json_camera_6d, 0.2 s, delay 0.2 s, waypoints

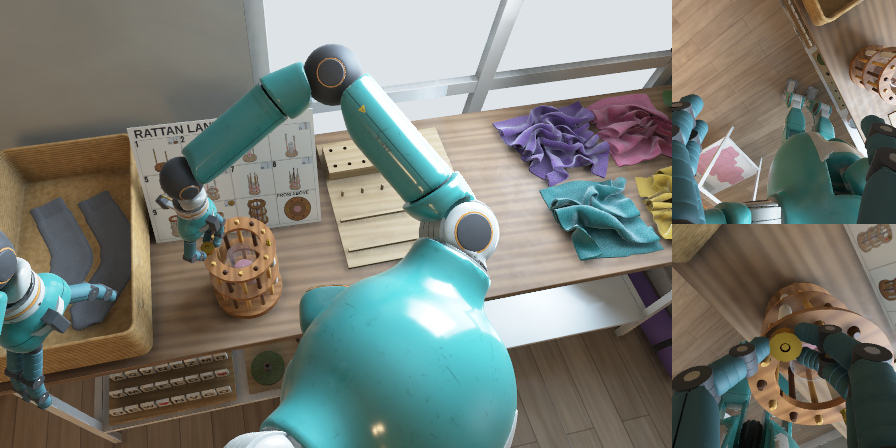R -264 47 1060, -4 52 85, 39 -78 49, 19, tips 0 -19 145, 12 17 146, -12 17 146. L -341 154 672, -3 52 86, 39 -78 49, 126, tips 0 75 145, 12 -74 147, -12 -74 147. Base. Camera 1162, 4 -52 -85
{"right": {"position": [-0.264, 0.047, 1.060], "rotation": [-0.918, -0.356, 0.176, 0.395, -0.775, 0.493], "gripper": 0.019, "thumb": [0.000, -0.019, 0.145], "index": [0.012, 0.017, 0.146], "middle": [-0.012, 0.017, 0.146]}, "left": {"position": [-0.341, 0.154, 0.672], "rotation": [-0.919, -0.352, 0.177, 0.392, -0.781, 0.485], "gripper": 0.126, "thumb": [0.000, 0.075, 0.145], "index": [0.012, -0.074, 0.147], "middle": [-0.012, -0.074, 0.147]}, "base": [0.000, 0.000, 0.000]}

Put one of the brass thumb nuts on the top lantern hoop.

{"right": {"position": [-0.264, 0.046, 1.062], "rotation": [-0.785, -0.541, 0.302, 0.619, -0.660, 0.426], "gripper": 0.005, "thumb": [0.000, -0.009, 0.141], "index": [0.012, 0.010, 0.145], "middle": [-0.012, 0.010, 0.143]}, "left": {"position": [-0.340, 0.154, 0.672], "rotation": [-0.919, -0.352, 0.177, 0.392, -0.781, 0.485], "gripper": 0.126, "thumb": [0.000, 0.075, 0.145], "index": [0.012, -0.074, 0.147], "middle": [-0.012, -0.074, 0.147]}, "base": [0.000, 0.000, 0.000]}
